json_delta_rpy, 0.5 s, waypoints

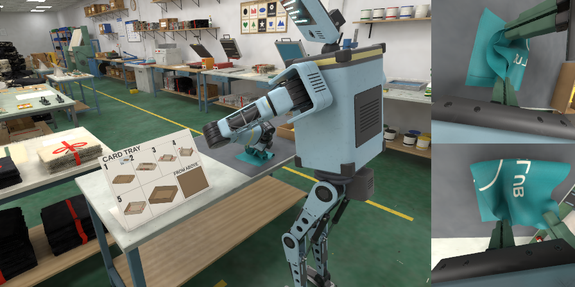R 407 95 870, -17 31 -93, -93 -38 5, 2. L 312 75 861, 39 -36 -84, 11 -89 44, 2. Base. Camera -525 1073 1474, 71 -58 -40, -64 -76 -5

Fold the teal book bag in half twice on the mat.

{"right": {"position": {"x": 23.9, "y": -67.2, "z": 47.4}, "rotation": {"roll": 13.4, "pitch": 7.4, "yaw": -12.5}, "grip": 0.04}, "left": {"position": {"x": 9.2, "y": -67.1, "z": 42.7}, "rotation": {"roll": 3.4, "pitch": 2.2, "yaw": -0.8}, "grip": 0.00}, "base": {"forward": 0.0, "left": -0.1, "turn_left": 0.0}}
